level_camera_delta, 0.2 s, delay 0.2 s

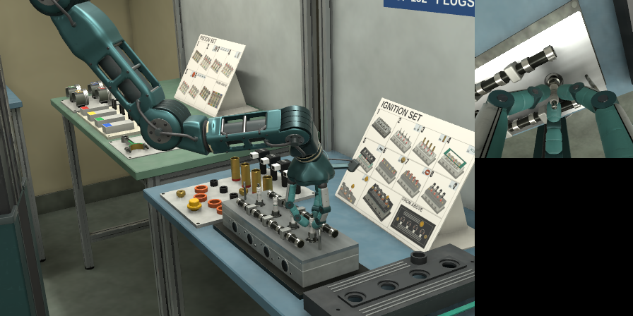R 126 602 1313, 0 100 -1, -49 -1 -87, 11, tips 0 -14 152, 12 7 152, -12 7 152. Base. Camera 715, -2 33 95, 100 6 0

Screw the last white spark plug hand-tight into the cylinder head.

R500499499500400500502t500498500i501501500m500500500
